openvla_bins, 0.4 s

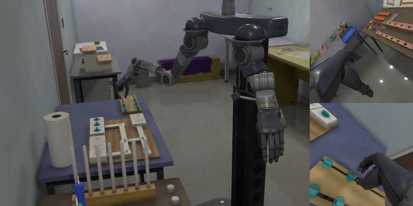R -208 -42 2259, 5 94 33, -98 11 -16, 18, tips 15 31 124, 24 63 125, 6 64 125, -10 40 66, -21 40 59. L 368 162 1183, 5 94 33, 9 -33 94, 96, tips 15 12 123, 21 -106 124, 4 -106 125, -13 -107 122, -28 -104 102. Base. Camera 772, -6 -94 -33

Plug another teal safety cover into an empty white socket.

127 129 130 128 128 128 48 128 128 128 128 128 128 128 128 128 128 128 128 128 128 128 127 127 129 128 128 128 255 128 128 128 128 128 128 128 128 128 128 128 128 128 128 128 126 134 128
